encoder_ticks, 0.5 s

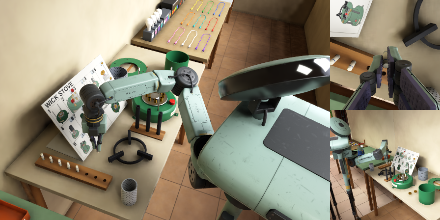R joints 46 107 -80 113 -71 92 117, 651 104 127, 0 1 -100, -75 -67 -1, 6. Torso joints 619. Base. Camera 93 538 959, 39 -63 -67, -80 -60 10
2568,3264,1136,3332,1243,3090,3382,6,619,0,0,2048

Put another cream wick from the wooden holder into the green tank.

2727,3271,1199,3284,1271,3164,3200,0,619,0,0,2048
